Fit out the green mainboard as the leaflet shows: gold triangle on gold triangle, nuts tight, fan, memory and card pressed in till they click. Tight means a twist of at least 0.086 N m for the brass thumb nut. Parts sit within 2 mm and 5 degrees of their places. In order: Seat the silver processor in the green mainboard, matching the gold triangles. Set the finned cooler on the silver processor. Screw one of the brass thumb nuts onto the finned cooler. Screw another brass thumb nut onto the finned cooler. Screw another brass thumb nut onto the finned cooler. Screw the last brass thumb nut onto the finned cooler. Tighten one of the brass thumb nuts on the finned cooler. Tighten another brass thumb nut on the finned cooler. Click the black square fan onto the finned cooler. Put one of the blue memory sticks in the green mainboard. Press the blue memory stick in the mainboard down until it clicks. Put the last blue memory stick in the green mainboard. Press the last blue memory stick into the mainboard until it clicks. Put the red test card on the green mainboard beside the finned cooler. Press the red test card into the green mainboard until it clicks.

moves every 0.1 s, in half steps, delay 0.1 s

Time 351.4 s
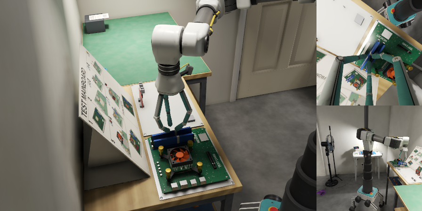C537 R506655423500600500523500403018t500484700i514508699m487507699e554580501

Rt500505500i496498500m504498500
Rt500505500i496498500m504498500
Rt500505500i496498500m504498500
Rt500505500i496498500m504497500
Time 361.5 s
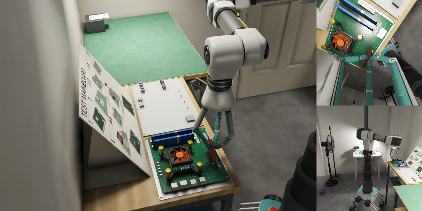C537 R536655402500600500598500522003t500486699i504503699m496503699e550577492

R502500496
R504502498500498500500
R504506498
R502510498
R502512498
R500514498
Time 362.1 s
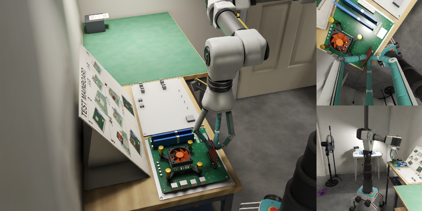C537 R536655402500600500597500523003t500486699i504503699m496503699e550578492

R502510498
R500508498
hold
hold
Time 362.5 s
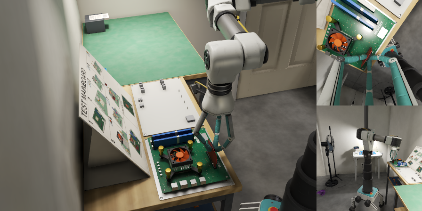C537 R537658402500600500597500523003t500486699i504503699m496503699e550579492

hold
Rt500506498i492495496m508493496
Rt500501500i500500501m500500501
Rt500499500i501500500m499500500
Rt500499500i501501500m499501500
Rt500498499i502501499m498500499
Rt500498500m498501500
Rt500493500i510505500m489505500
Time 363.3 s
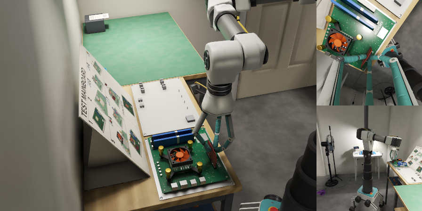C537 R536658402500600500597500523008t500484699i506505699m494504699e550579492

Rt500494501m489505500
Rt500498501m493504500
Rt500502500
R502492498t500503500
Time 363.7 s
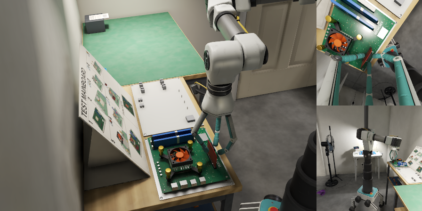C537 R536658402500600500597500523027t500478700i516510699m484510699e550579492

R502482498
R498472496
R493468489
R487472487
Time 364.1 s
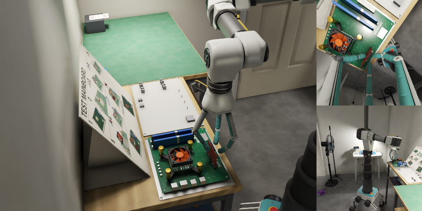C537 R536656402500600500597500523025t500480700i516510699m484510699e550578492

R485482485
R489492489
hold
hold
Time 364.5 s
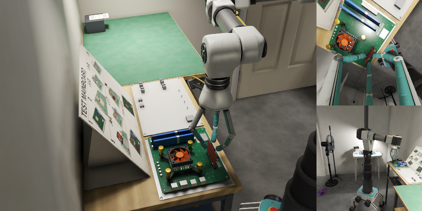C537 R534652400500600500597500523025t500480700i516510699m484510699e549576490

hold
Rt500505500i497498500m504497500
hold
Rt500505500i497498500m504497500
Rt500505500i497498500m504498500
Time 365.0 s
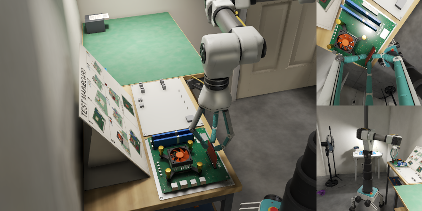C537 R534652400500600500597500523017t500485700i514508699m487507699e549576490

Rt500505500i497498500m504498500
Rt500505500i497498500m504498500
Rt500505500i497498500m504498500
Rt500505500i497498500m504498500
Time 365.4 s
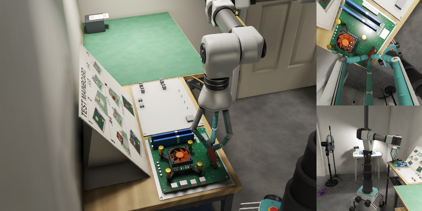C537 R534652400500600500597500523008t500491700i511506699m491505699e549576490

Rt500505500i497498500m504498500
Ri497498501m504497500
R500504498i497498501
R502512498i495497500
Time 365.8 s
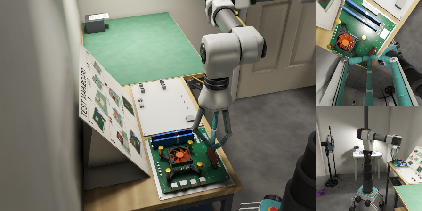C537 R534652400500600500597500523000t500495700i507504700m495504700e549576490

R502520498t500505498i496498498m505496498
R502526498t500507498i494496497m508495497
R500532498
R500534498i493497498
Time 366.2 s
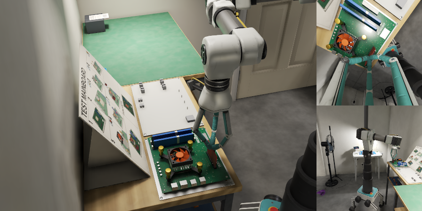C537 R534653400500600499597500523000t500496700i507503699m496503699e549577490

R500534498
R498534498
Rt500506497m506496499
hold
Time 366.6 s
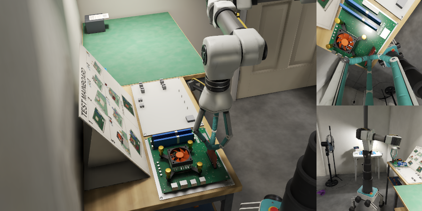C537 R534654400499600499597501523000t500496700i508503698m496503698e549577490

Rt500505498
Rm506496500
R500530498m506497500
R500514498
R500496498m505497500
R500468500t500504498
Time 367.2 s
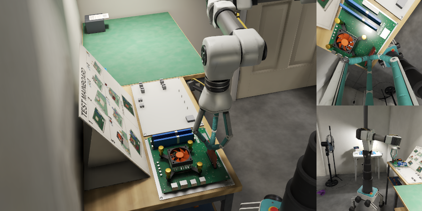C537 R534654400500600500597500523000t500496700i507503698m496503698e549577489

R502440502i494497499m505497499
R507416511t500491500i505503500m494503500
R512410521t500468501i524514501m474515501
R515416536t500459501i536521501m461522501
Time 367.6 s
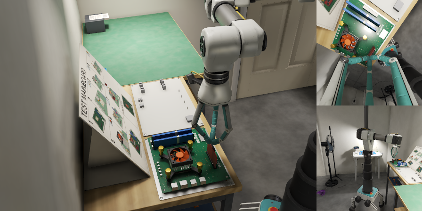C537 R534644401500600500597500523007t500490700i509505699m492506699e549571492

R518422546t500465499i531518500m468518500
R518438542t500483499
R515456534
R510472521
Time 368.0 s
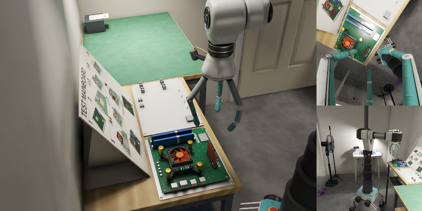C537 R537632408500600499597500523090t500448700i544525700m455526700e551565499

R505482513
R503490506t500501500m501499500e505486513
R504494502e503490508
hold
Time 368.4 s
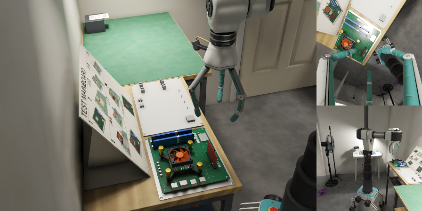C537 R538629411500600500597500523091t500448700i545526700m455526700e552563501

R502496498
hold
hold
hold
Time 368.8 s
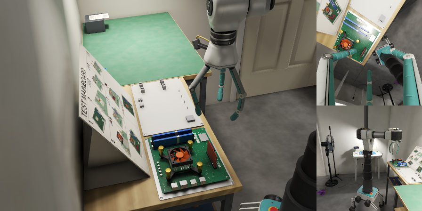C537 R538629411500600500597500523090t500448700i545526700m456526700e552562501

hold
hold
hold
hold
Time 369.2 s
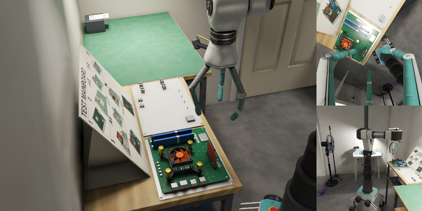C537 R538629411500600500597500523090t500448700i545526700m456526700e552562501

hold
hold
hold
hold
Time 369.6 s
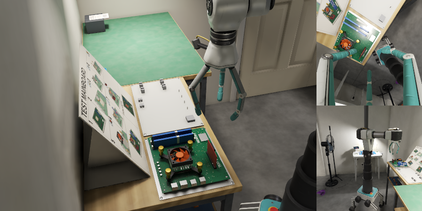C537 R538629411500600500597500523090t500448700i545526700m456526700e552562501

done
